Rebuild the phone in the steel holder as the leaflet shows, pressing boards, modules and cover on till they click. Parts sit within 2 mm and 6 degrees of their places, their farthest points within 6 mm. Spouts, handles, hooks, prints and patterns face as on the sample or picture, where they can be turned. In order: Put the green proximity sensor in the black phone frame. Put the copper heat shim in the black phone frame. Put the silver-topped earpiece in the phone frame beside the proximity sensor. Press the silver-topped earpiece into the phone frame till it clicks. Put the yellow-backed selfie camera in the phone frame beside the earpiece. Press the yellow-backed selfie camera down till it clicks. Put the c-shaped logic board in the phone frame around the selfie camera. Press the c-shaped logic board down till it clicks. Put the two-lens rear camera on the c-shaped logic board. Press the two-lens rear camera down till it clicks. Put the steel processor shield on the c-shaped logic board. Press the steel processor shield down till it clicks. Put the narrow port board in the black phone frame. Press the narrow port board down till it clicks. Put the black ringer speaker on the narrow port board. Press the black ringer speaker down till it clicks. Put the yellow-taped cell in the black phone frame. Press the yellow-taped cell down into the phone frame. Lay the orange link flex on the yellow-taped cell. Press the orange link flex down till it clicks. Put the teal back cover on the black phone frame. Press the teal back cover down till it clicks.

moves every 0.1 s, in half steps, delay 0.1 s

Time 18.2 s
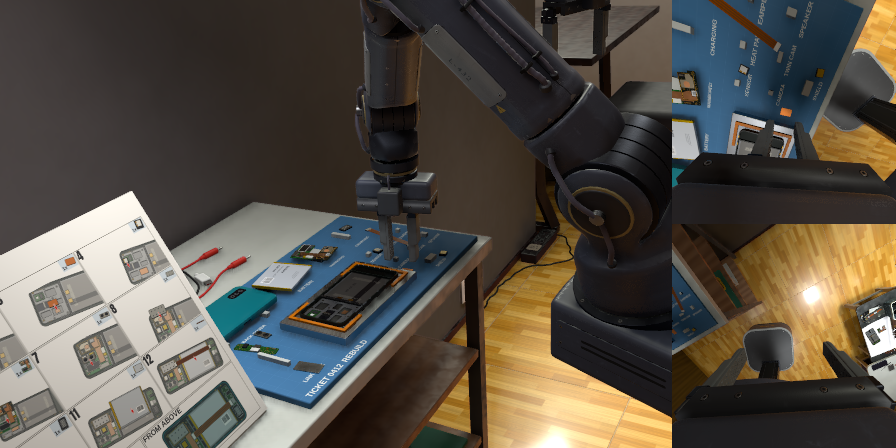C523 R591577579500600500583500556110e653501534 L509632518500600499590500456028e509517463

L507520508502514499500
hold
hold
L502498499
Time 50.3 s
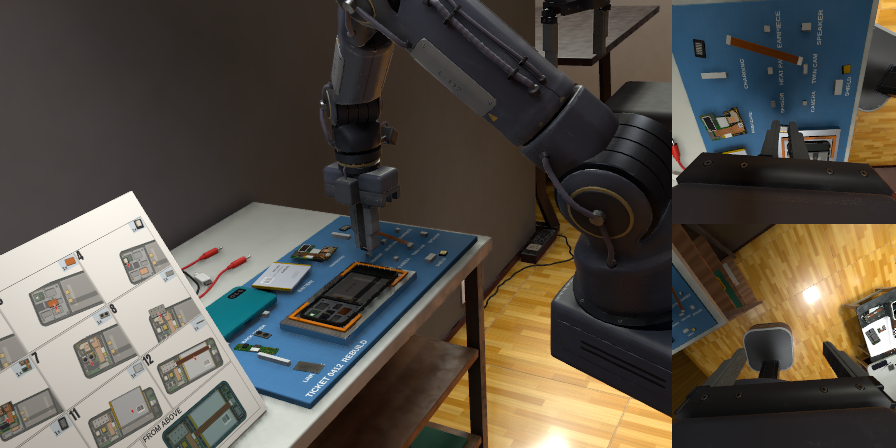C523 R591577578500600500583500556110e653501534 L494630523500600501577500436012e506520463

L463498401498492501500
L463498401498492501500
L465498404500492500500
L466500401500492500500
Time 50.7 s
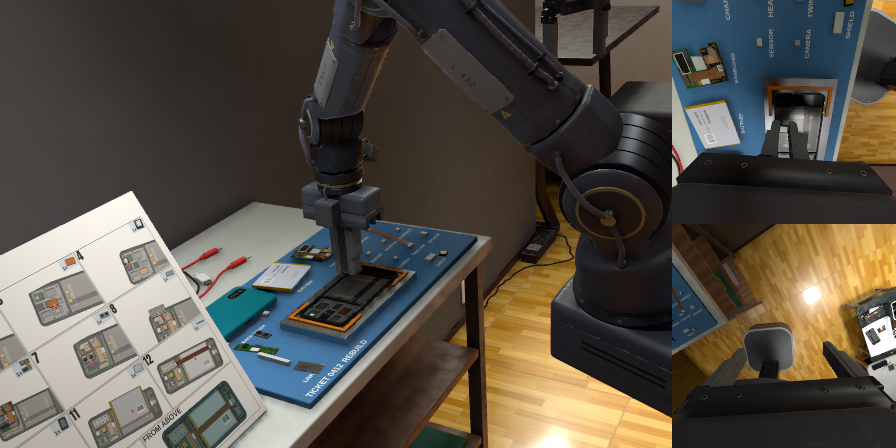C523 R591577578500600500583500556110e653501534 L486629502500600500581500441012e508516450

L466500406500492500500
L470500415500492500500
L477502439500494500500
L487506459
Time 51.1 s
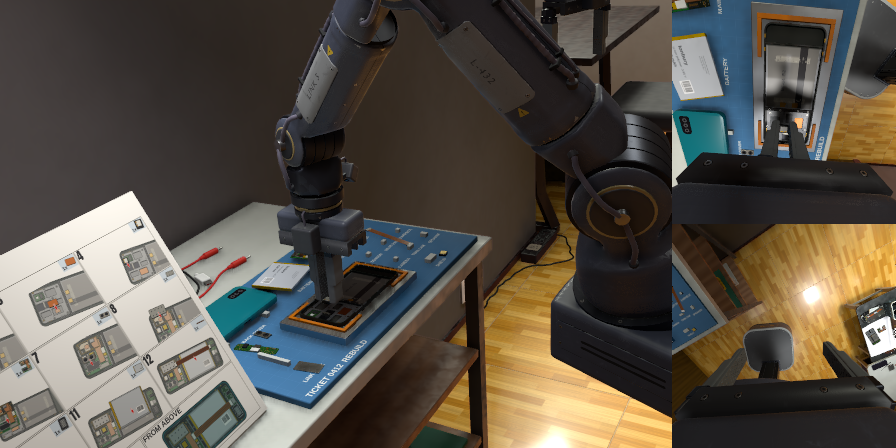C523 R591577578500600500583500556110e653501534 L480630485500600501584500445012e511514442

L495504480498498501500
hold
hold
hold
